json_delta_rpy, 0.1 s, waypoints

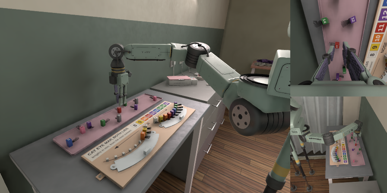R 792 4 64, 0 0 -100, -100 0 0, 24. Base. Camera 243 509 391, 56 -74 -38, -79 -61 1

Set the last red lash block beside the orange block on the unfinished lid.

{"arm": {"position": {"x": 5.2, "y": -2.6, "z": -7.8}, "rotation": {"roll": -0.5, "pitch": 0.0, "yaw": -4.0}}, "base": {"forward": 0.2, "left": 0.2, "turn_left": 0.0}}
